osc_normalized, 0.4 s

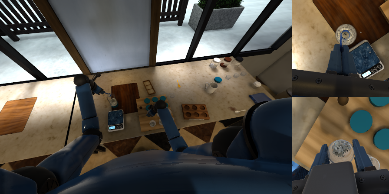R 461 -115 88, 24 25 -94, 71 -70 -1, 51. L 623 233 260, 30 -17 -94, -71 -70 -10, 6. Base. Head -10 57. Camera 98 -13 922, 53 -10 -84, -18 -98 0

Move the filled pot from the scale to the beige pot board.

[-0.003, -0.017, -0.213, 0.000, 0.001, -0.011, -0.02, 0.000, 0.000, 0.000, 0.000, 0.000, 0.000, 1.00, 0.000, 0.000, 0.000, 0.000, 0.000]
